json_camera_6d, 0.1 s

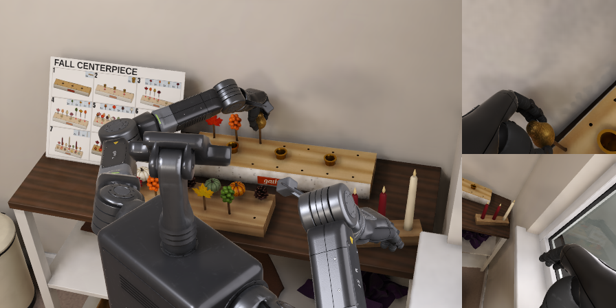R 218 177 1321, 6 77 64, 72 -47 51, 96, tips 15 -12 123, 21 106 124, 4 106 125, -13 107 122, -28 104 102. L 80 -94 2168, 14 64 75, -44 72 -54, 30, tips 14 -23 124, 24 -67 126, 7 -68 125, -10 -43 56, -22 -42 51. Base. Camera 1446, -6 -77 -63
{"right": {"position": [0.218, 0.177, 1.321], "rotation": [-0.694, -0.427, 0.580, 0.718, -0.473, 0.510], "gripper": 0.096, "thumb": [0.015, -0.012, 0.123], "index": [0.021, 0.106, 0.124], "middle": [0.004, 0.106, 0.125], "ring": [-0.013, 0.107, 0.122], "little": [-0.028, 0.104, 0.102]}, "left": {"position": [0.080, -0.094, 2.168], "rotation": [0.888, 0.251, -0.385, -0.436, 0.723, -0.536], "gripper": 0.030, "thumb": [0.014, -0.023, 0.124], "index": [0.024, -0.067, 0.126], "middle": [0.007, -0.068, 0.125], "ring": [-0.010, -0.043, 0.056], "little": [-0.022, -0.042, 0.051]}, "base": [0.000, 0.000, 0.000]}

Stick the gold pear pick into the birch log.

{"right": {"position": [0.218, 0.177, 1.321], "rotation": [-0.694, -0.427, 0.580, 0.718, -0.473, 0.510], "gripper": 0.096, "thumb": [0.015, -0.012, 0.123], "index": [0.021, 0.106, 0.124], "middle": [0.004, 0.106, 0.125], "ring": [-0.013, 0.107, 0.122], "little": [-0.028, 0.104, 0.102]}, "left": {"position": [0.080, -0.089, 2.172], "rotation": [0.888, 0.251, -0.384, -0.436, 0.723, -0.536], "gripper": 0.015, "thumb": [0.016, -0.038, 0.121], "index": [0.022, -0.058, 0.124], "middle": [0.007, -0.063, 0.124], "ring": [-0.010, -0.043, 0.055], "little": [-0.022, -0.042, 0.051]}, "base": [0.000, 0.000, 0.000]}
